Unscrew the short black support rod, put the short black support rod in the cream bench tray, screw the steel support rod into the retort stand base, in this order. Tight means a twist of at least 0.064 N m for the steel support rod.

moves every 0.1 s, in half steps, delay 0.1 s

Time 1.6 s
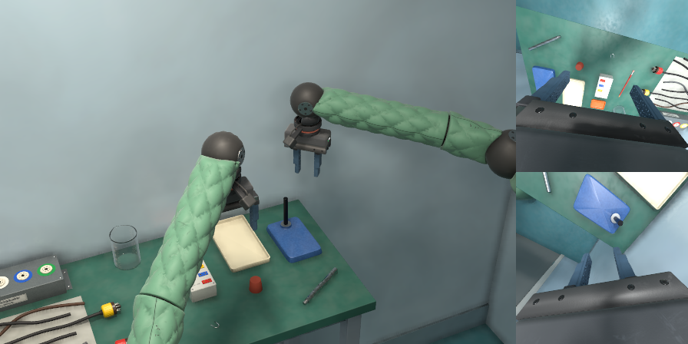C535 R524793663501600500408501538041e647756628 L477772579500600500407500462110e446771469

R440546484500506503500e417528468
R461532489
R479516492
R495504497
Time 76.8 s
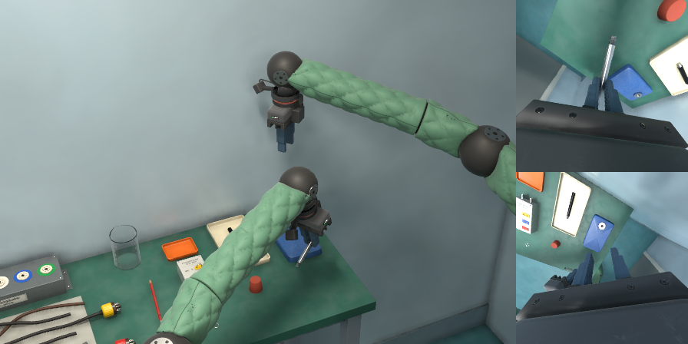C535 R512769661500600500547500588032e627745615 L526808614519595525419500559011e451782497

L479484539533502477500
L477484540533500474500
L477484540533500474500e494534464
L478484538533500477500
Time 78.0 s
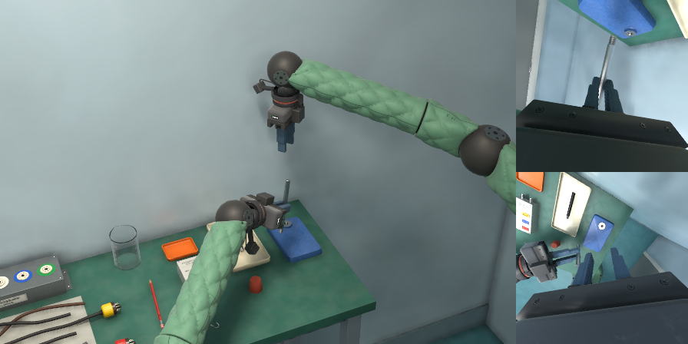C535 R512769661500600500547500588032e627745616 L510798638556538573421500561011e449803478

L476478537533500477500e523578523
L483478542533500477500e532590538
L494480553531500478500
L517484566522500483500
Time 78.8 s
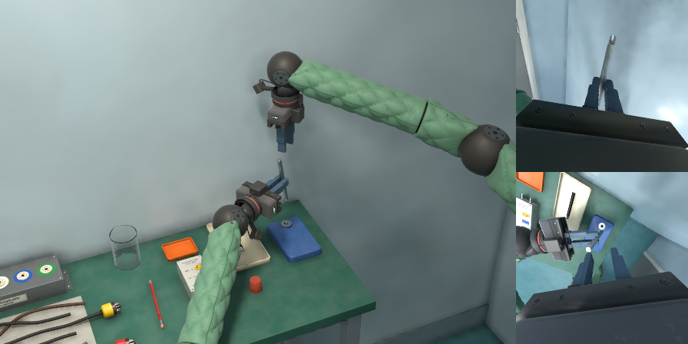C535 R512769661500600499547500588032e627745616 L511793660561500579421500561011e460827495

R503496495 L508494503502500501500e510510517
Le509512511
hold
hold
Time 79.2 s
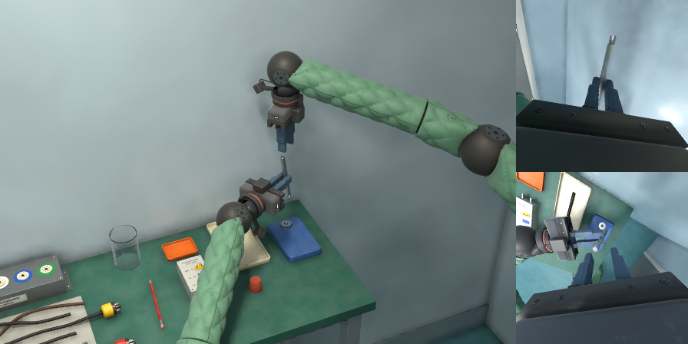C535 R512769661500600500547500588032e627745616 L513793662561500579421500561011e461826498

L504496501495500504500
R504496498 L506496499490500507500
L502494497483500513500
L503498495481500513500
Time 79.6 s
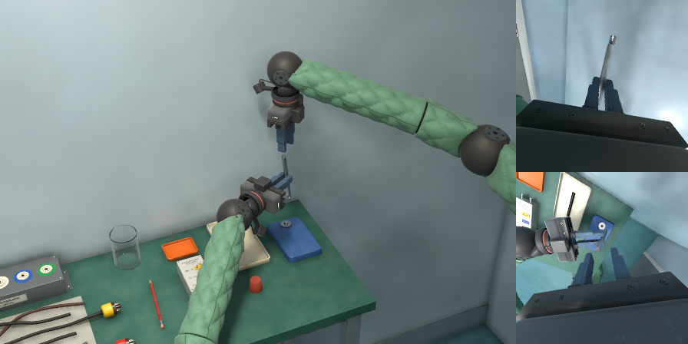C535 R512769661500600500547500588032e627745616 L513793662561506579421500561011e460823498

L502496497483500513500
L502498497487500511500
hold
hold
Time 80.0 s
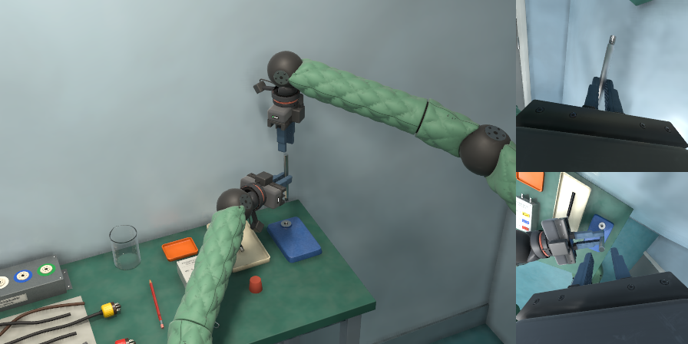C535 R512769661500600500547500588032e627745616 L513793662560519578421500561011e456813498

hold
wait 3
L506494499
R504498498
hold
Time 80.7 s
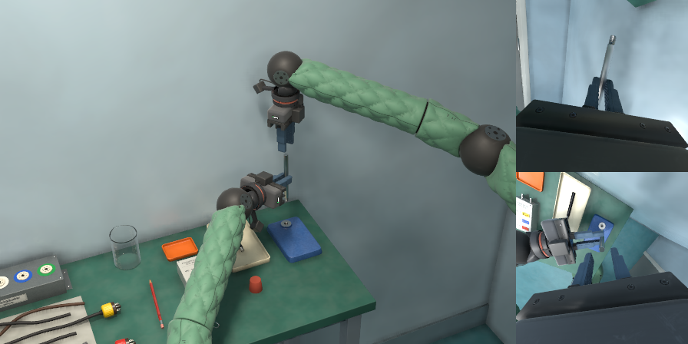C535 R512769661500600500547500588032e627745616 L513793662560519578421500561011e456812498

hold
hold
R504516498500500500497
R504536498502500501491
R506556499
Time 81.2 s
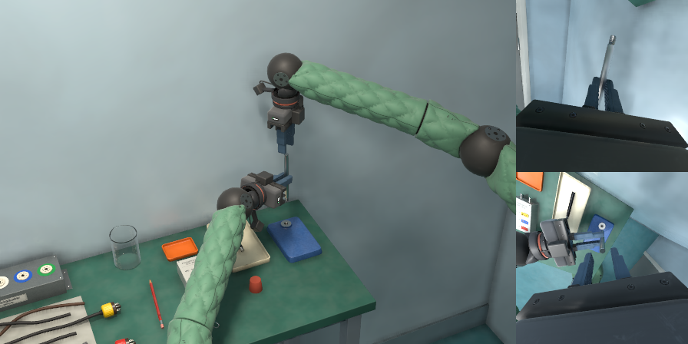C535 R512771661500600500547500588031e628745616 L513793662560519578421500561011e456812498

R506560499500500500497
R504556498e483536500
R502538497
R502518497
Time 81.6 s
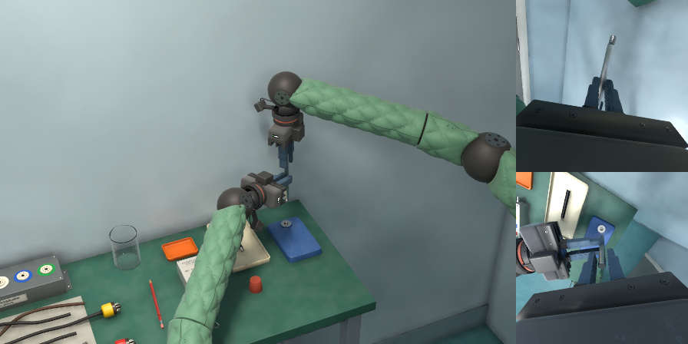C535 R512784661500600500547500588020e630752619 L513793662560519578421500561011e456812498

hold
R504498498
R504496498500500500480
hold
hold
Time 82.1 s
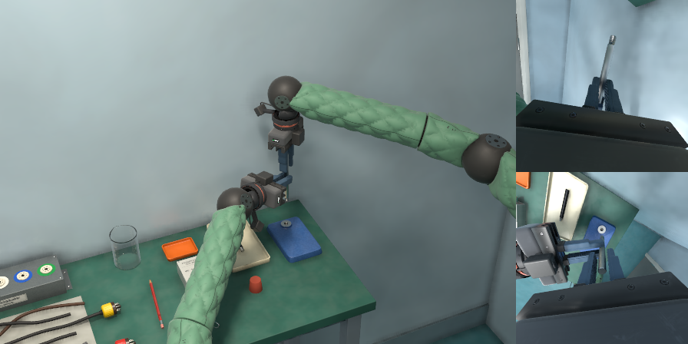C535 R512785661500600500547500588020e631753620 L513793662560519578421500561011e456812498

R504496498
hold
hold
L503496500500500500515
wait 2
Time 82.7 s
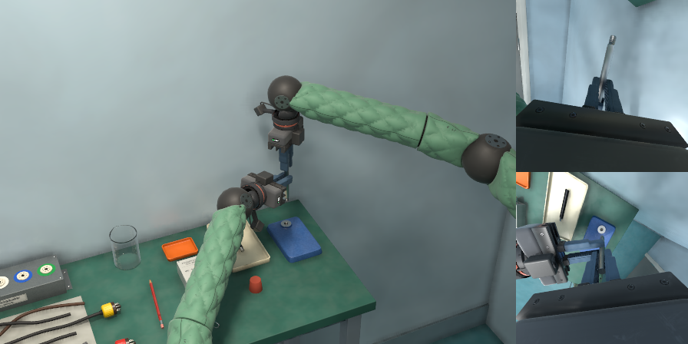C535 R512785661500600500547500588011e631753620 L513793662560519577421500561011e456812498

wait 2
L504496498
L499494492
L488492479
L475486463500500500503
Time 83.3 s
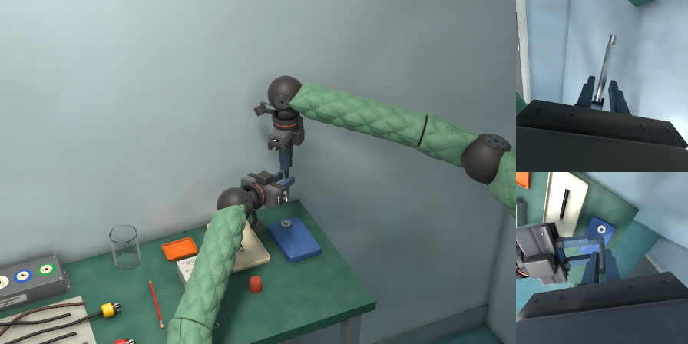C535 R512785661500600500547500588011e631753620 L513793661560519577421500561026e456812498

L464482447e487498459
R502506497 L455474436
R504526498 L452468429
R504550498 L452462429
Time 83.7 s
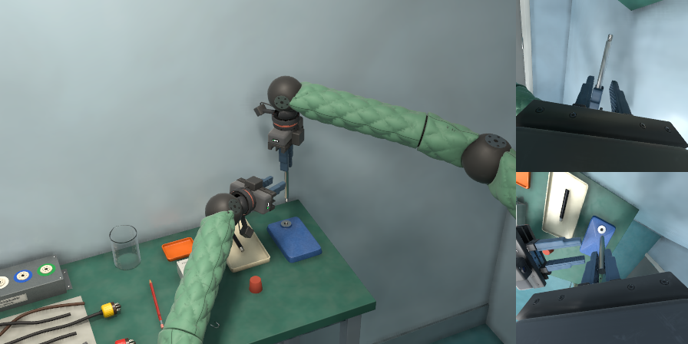C535 R512786661500600500547500588011e631754620 L505790652560519578421500561029e453810488

R503570500 L450456432
R503572500 L453458435e489486450
R503556500e486536495 L457460440
R504530498 L467464450
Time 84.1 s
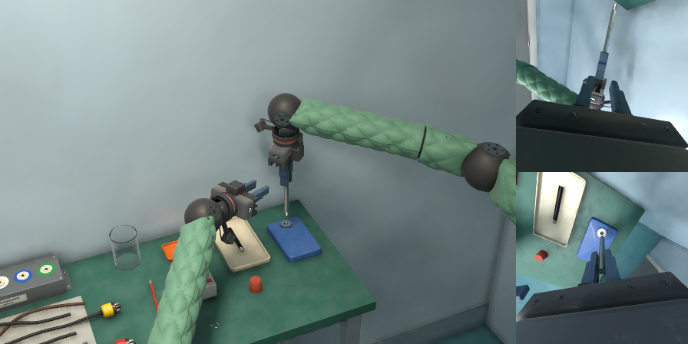C535 R512799661501600500547500588011e632762622 L494783638560519578421500561029e449806474

L478472462
R502500497 L488484479
L496492492
hold
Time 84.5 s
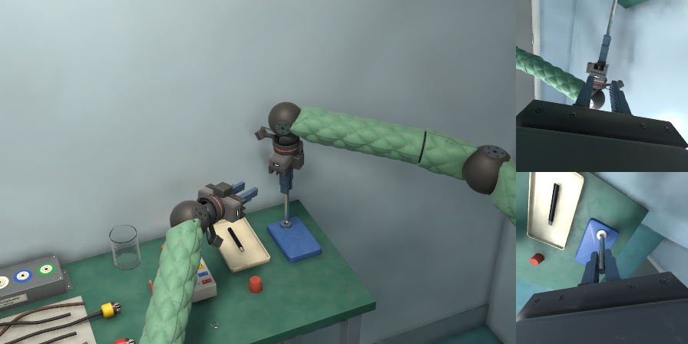C535 R512804661500600500547500588011e633763623 L489778630560519578421500561029e448804466

hold
hold
hold
hold
R506494499
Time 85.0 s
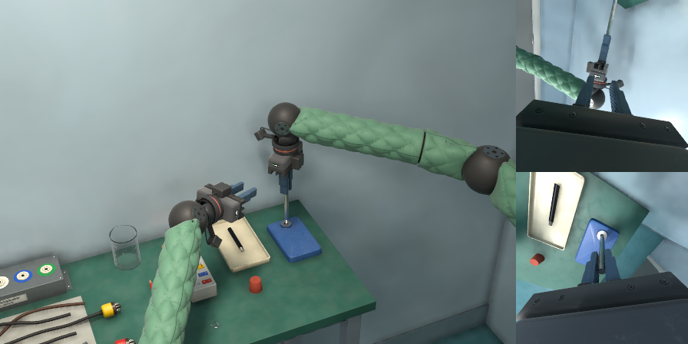C535 R512804661500600500547500588011e633763623 L488778630560519577421500561029e448804466

L503496500
hold
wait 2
R502496497
R500498497
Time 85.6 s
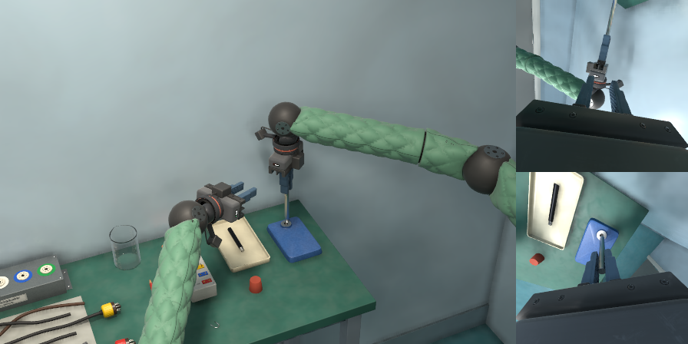C535 R512804661500600500547500588011e633763623 L488778630560519577421500561029e448804466

R500500497
R501500498
R503502500
R503502500
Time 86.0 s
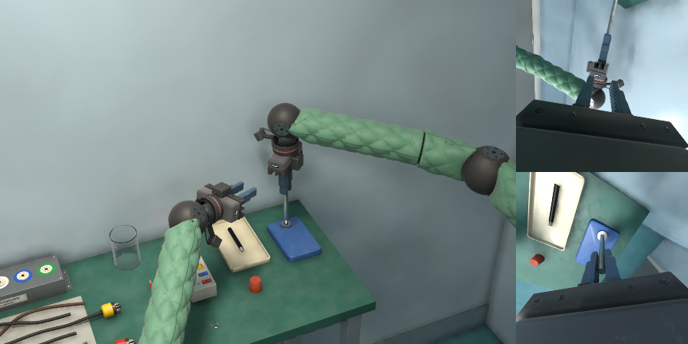C535 R512804661500600500547500588011e633764623 L488778630560519577421500561029e448804466

R504502498
R504502498
R504502498
R504496498
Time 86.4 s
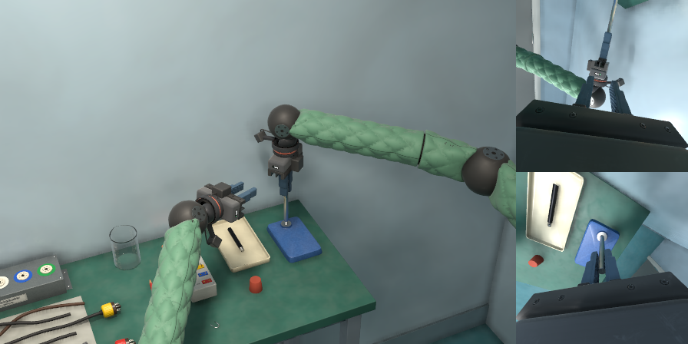C535 R512806661500600500547500588011e633764623 L488778630560519577421500561029e448804466

hold
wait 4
R502496497502546501500
R502496497502590501500
R504498498502614501500e478506489
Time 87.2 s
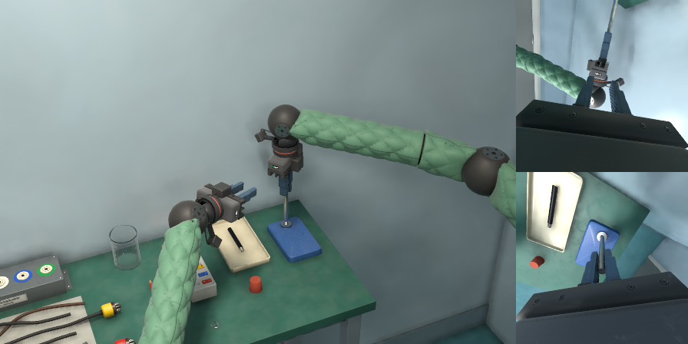C535 R512806661500600500556500583011e633765623 L488778630560519577421500561029e448804466

R504498498502614501500
R504498498502616501500
R505498496502614501500e481510492
R505498496502614501500
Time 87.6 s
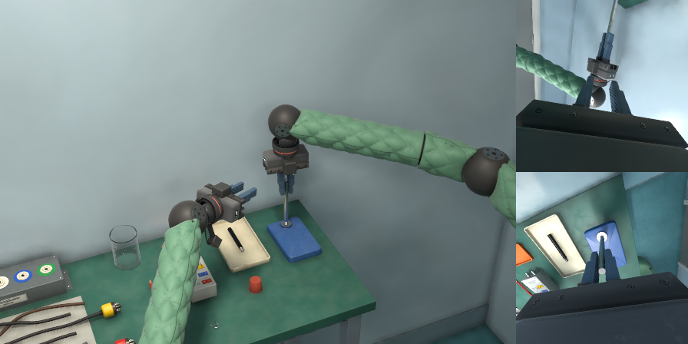C535 R512806661500600500599500516011e633765623 L488778630560519577421500561029e448804466

R503498495500614500500e479504488
R503498495500614500500
R503498495500616500500
R503498495500616500500e481510489
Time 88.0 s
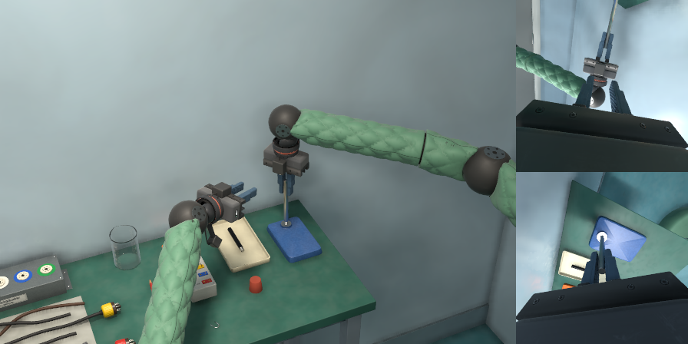C535 R512806661500600500579500439011e633764623 L488778630560519577421500561029e448804466

R503498495500614500500
R503498495500614500500e479504488
R503498495500616500500
R503498495500614500500e481506489
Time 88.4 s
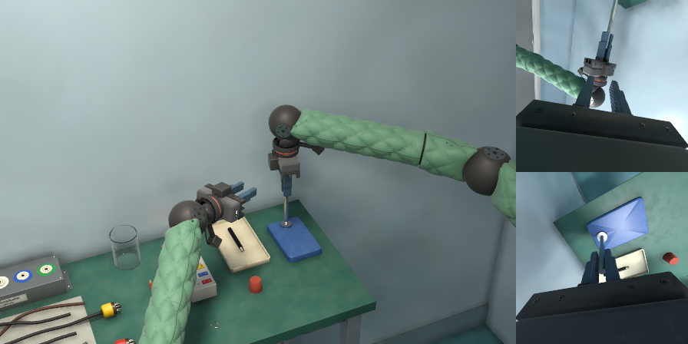C535 R512806661500600500509500400011e634764623 L488778630560519577421500561029e448804466

R503498495500614500500
R502498494500612500500e479508488
R502498494500616500500
R502498494500616500500e475504487
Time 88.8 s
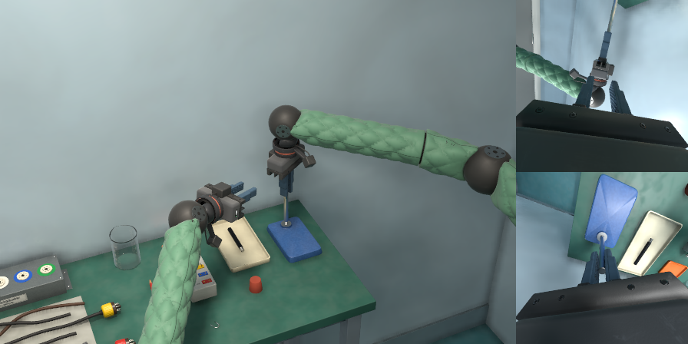C535 R512806661500600500434500425011e634764623 L488778630560519577421500561029e448804466

R501498496502614501500
R501498496500614500500
R502498497502614501500e478506489
R502498497500614503500
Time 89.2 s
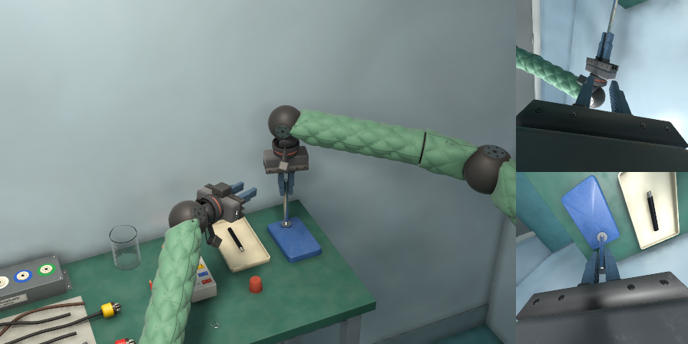C535 R512806661500600500400500497011e633763623 L488778630560519577421500561029e448804466

R502498497500614500500
R502498497500616500500e479508488
R502498497500614503500
R502498497500616500500e475504487
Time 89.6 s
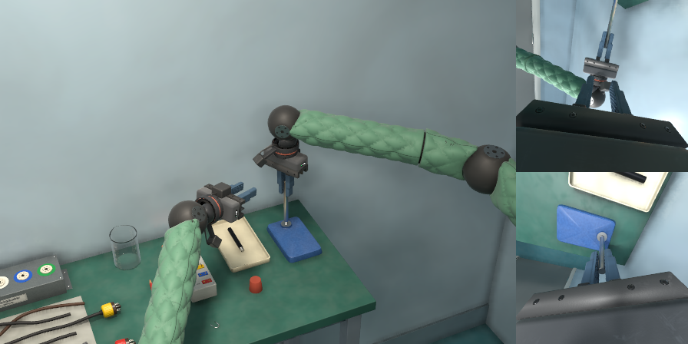C535 R512806661500600500429500571011e633763623 L488778630560519577421500561029e448804466

R502498497500608500500
R502498497500570500500
hold
R502498497502506501500
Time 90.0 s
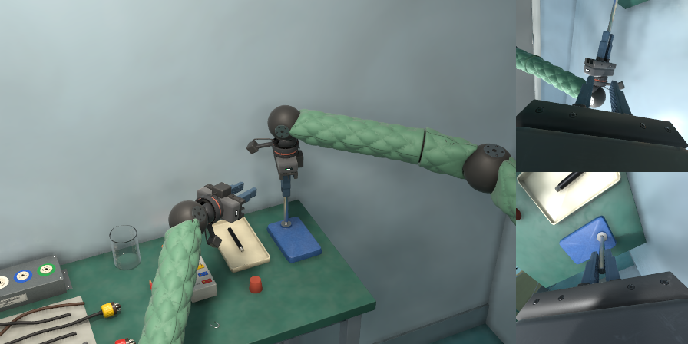C535 R512806661500600500491500600011e633762623 L488778630560519577421500561029e448804466

hold
hold
R504496498500500500500
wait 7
R504496498500500500510
R504496498500500500508
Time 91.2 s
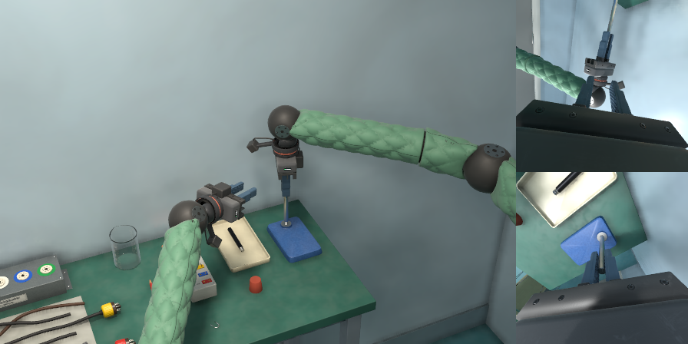C535 R512806661500600500494500600011e633762623 L488778630560519577421500561029e448804466

hold
hold
hold
R502498497500472500500
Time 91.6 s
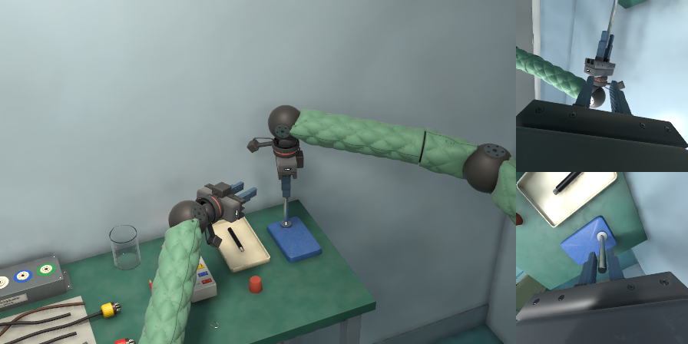C535 R512806661500600500494500600019e633762623 L488778630560519577421500561029e448804466

R502498497500428500500
R502498497500398500500e477512488
R503498500500390500500
R503496500502390501500
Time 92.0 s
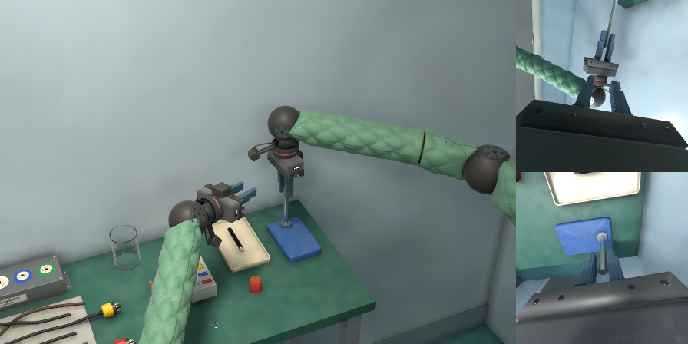C535 R512806661500600500445500583019e633763623 L488778630560519577421500561029e448804466

R504496498500388500500e475510490
R504496498500388500500
R503496500500390500500
R503498500500390500500e477510488
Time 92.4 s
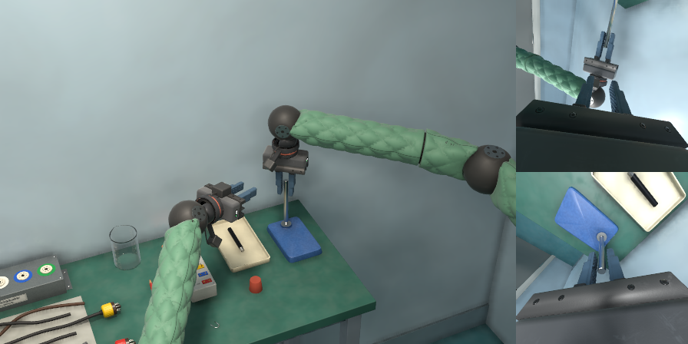C535 R512806661500600500402500519019e633763623 L488778630560519577421500561029e448804466

R504496498500388500500
R504494498500390500500
R504498498500388500500e474510489
R501496498500388500500
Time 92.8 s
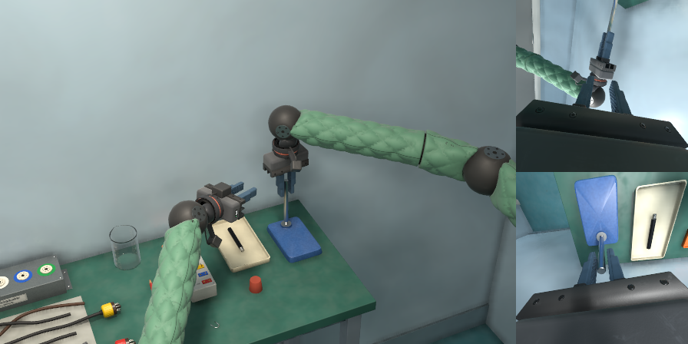C535 R512806661500600500418500443019e633764623 L488778630560519577421500561029e448804466

R504496498503386500500
R504496498502386501500e474510491
R504498498500388500500
R503496500500390500500
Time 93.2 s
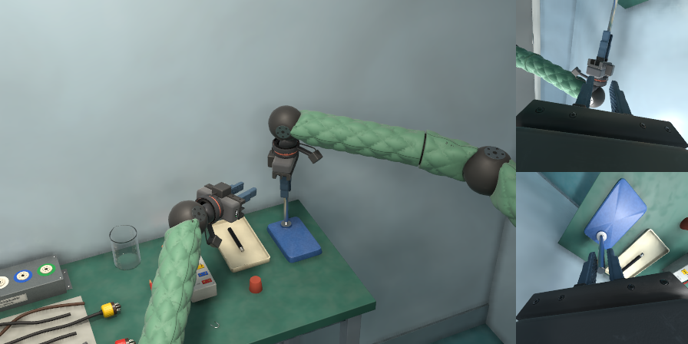C535 R512806661499600500484500401019e634764623 L488778630560519577421500561029e448804466

R504496498501388498500e477510488
R504498498501388498500
R504496498500388500500e477506488
R504498498500390500500
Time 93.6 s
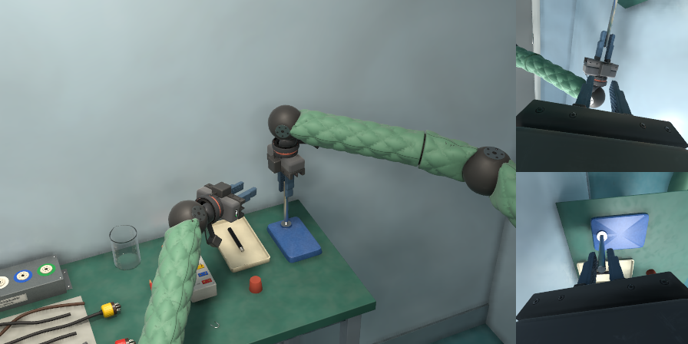C535 R512806661500600500560500420019e633765623 L488778630560519577421500561029e448803466

R503496500502388501500
R501496498500386500500e475508487
R503496500500390500500
R504494498500388500500
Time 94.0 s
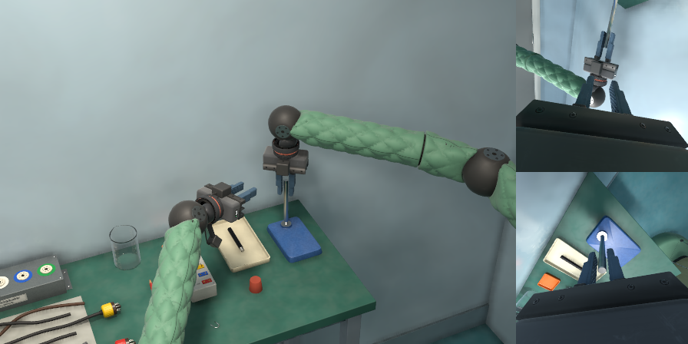C535 R512806661500600500599500487019e633765623 L488778630560519577421500561029e448804466

R504498498500388500500e477508488
R504498498502388501500
R503496500502388501500
R504496498500416500500
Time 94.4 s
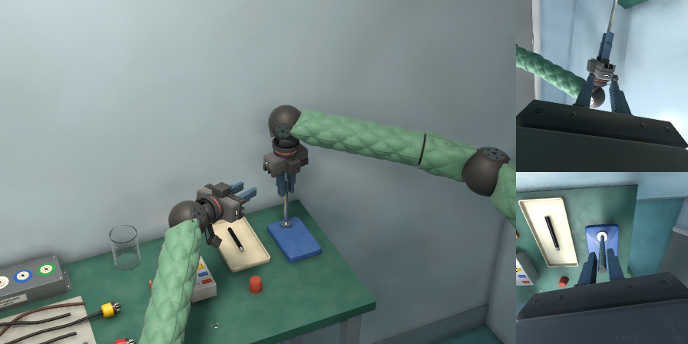C535 R512806661500600500579500561019e633765623 L488778630560519577421500561029e448804466

R504496498500458500500
hold
R503496500500500500481
hold
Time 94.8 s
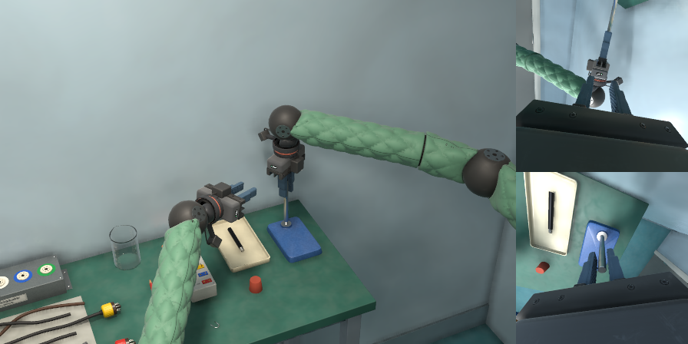C535 R512806661500600500558500581019e633766623 L488778630560519577421500561029e448804466

hold
R502498497
hold
R502498497500528500500e479504488
R502498497500570500500
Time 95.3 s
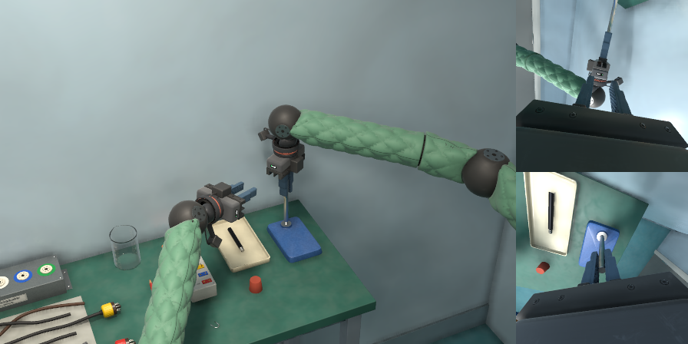C535 R512806661500600500559500581011e633766623 L488778630560519577421500561029e448804466

R504498498500600500500e477502488
R504498498500610500500
R504498498500610500500
R502498497500612500500e477506488
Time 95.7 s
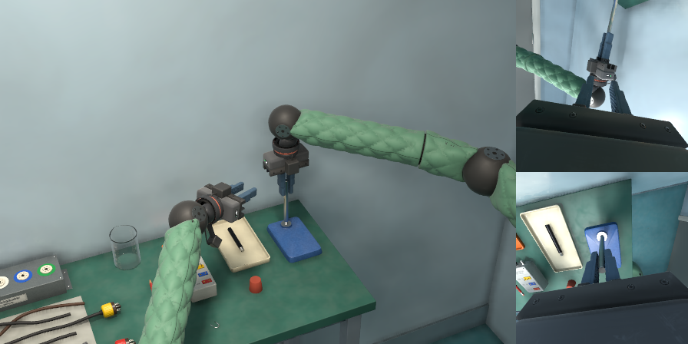C535 R512806661500600500595500533011e633765623 L488778630560519577421500561029e448804466

R502498497500612500500
R502498497500610500500
R502498497500612500500e479510488
R502498497500612500500
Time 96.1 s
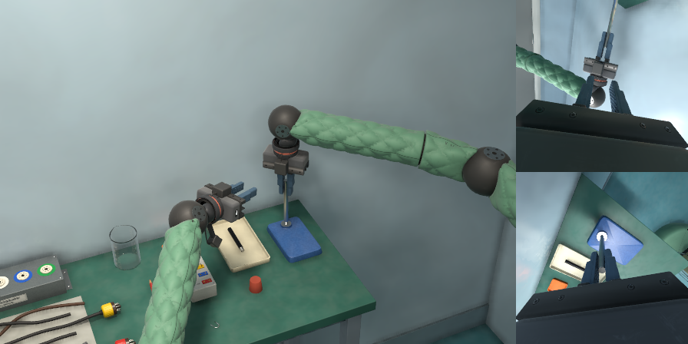C535 R512806661500600500589500454011e633765623 L488778630560519577421500561029e448804466

R504498498502614501500
R504498498502614501500e480508490
R502498497500612500500
R502498497499612502500e478504489
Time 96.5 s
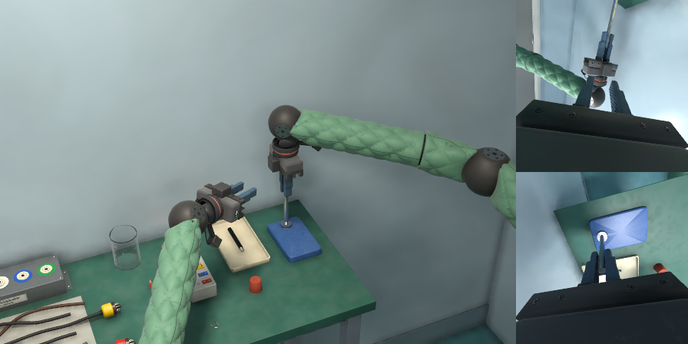C535 R512806661500600500529500404011e633765623 L488778630560519577421500561029e448804466

R502498497499612502500
R502498497500608500500
R502498497502610501500e478508489
R502498497500610503500
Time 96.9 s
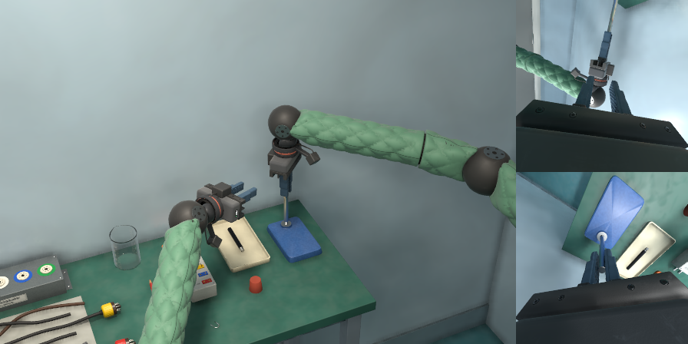C535 R512806661500600500452500413011e633764623 L488778630560519577421500561029e448804466

R504498498502612501500e480508490
R504498498500610500500
R502498497499612502500e478504489
R502498497500610503500
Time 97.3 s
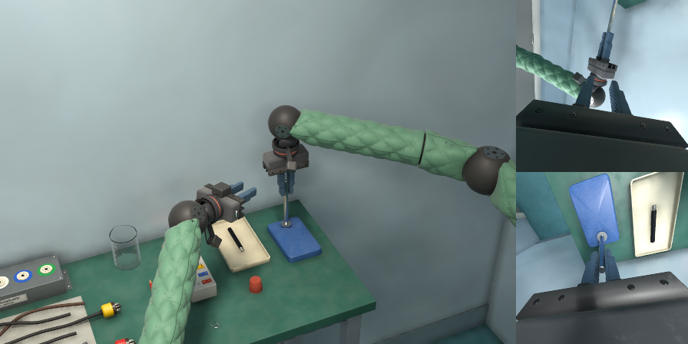C535 R512806661500600500403500474011e633764623 L488778630560519578421500561029e448804466

R502498497500612500500
R502498497500610500500e477506488
R502498497502610501500
R502498497502612501500
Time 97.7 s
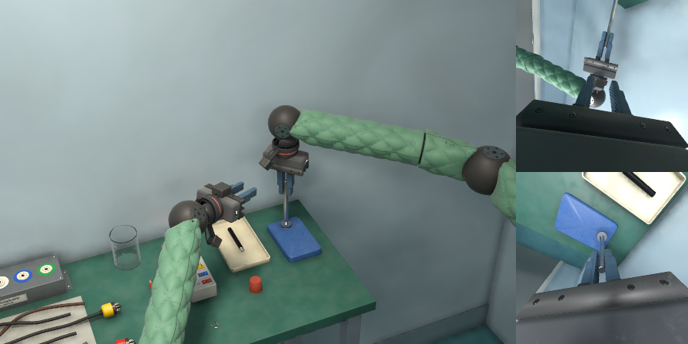C535 R512806661500600500414500551011e633763623 L488778630560519577421500561029e448804466

R504498498500612500500e481508489
R504498498500612500500
R502498497500582500500
R502498497500542500500
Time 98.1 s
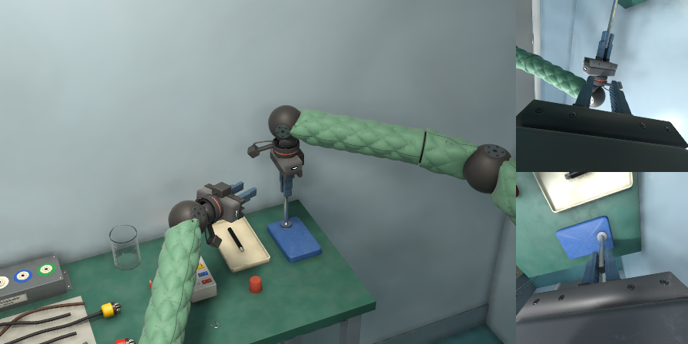C535 R512806661500600500476500597011e633763623 L488778630560519577421500561029e448804466

hold
hold
R504496498500500500500
hold
hold
